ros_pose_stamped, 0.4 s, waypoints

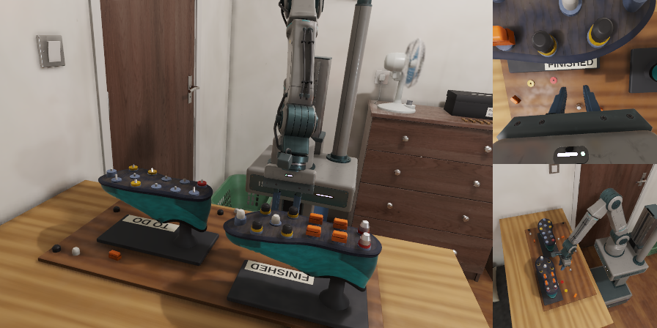R 505 69 937, 23 1 -97, 8 -100 0, 31. Base. Camera 1203 183 1334, -89 -27 -36, -31 95 6
pose: {position: {x: 0.5053, y: 0.0687, z: 0.9366}, orientation: {x: -0.993, y: -0.038, z: -0.116, w: 0.002}}
gripper: {position: 0.0314}
base: {forward: 0.0000, left: 0.0000, turn_left: 0.000}

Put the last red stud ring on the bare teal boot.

pose: {position: {x: 0.5167, y: 0.1370, z: 0.8513}, orientation: {x: -0.989, y: -0.031, z: -0.146, w: 0.002}}
base: {forward: -0.0001, left: 0.0000, turn_left: 0.000}
